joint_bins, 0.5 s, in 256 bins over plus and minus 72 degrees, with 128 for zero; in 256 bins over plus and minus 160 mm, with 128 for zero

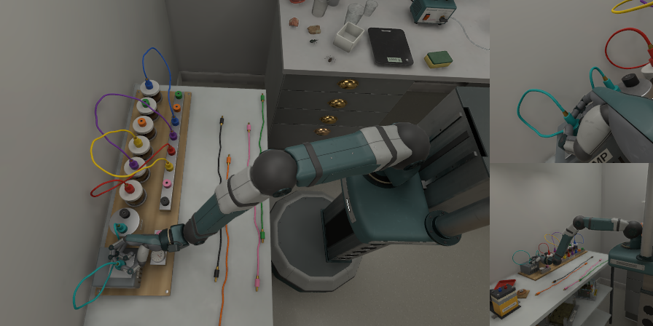R joints -17 77 76 -57 80, 781 262 106, 57 80 -19, 82 -57 7, 6, tips 18 32 106, 18 62 108, 6 43 68. Torso joints 747. Base. Camera 478 358 994, -5 -44 -90, -100 -1 6

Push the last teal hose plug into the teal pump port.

129 118 154 113 128 45 128 127 128 128 130 128 128 129 133 128 128 128 128
